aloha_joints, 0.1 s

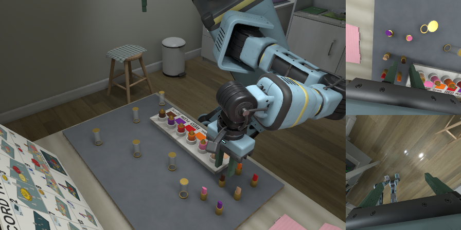R joints 8 125 39 110 123 -88 38, 438 -345 246, 0 0 -100, 0 -100 0, 110. L joints -47 58 90 111 88 -101 23, 215 639 86, 0 -1 -100, 57 -82 1, 31. Torso joints 335. Base. Camera 384 1123 614, -5 -81 -59, -100 6 0
[-0.821, 1.005, 1.570, 1.931, 1.540, -1.761, 0.404, 0.29, 0.144, 2.179, 0.680, 1.916, 2.149, -1.543, 0.664, 1.00, 0.335, 0.000, 0.000, 0.000]

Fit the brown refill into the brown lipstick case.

[-0.814, 0.990, 1.480, 1.942, 1.505, -1.683, 0.405, 0.29, 0.143, 2.180, 0.680, 1.916, 2.149, -1.543, 0.664, 1.00, 0.335, 0.000, 0.000, 0.000]
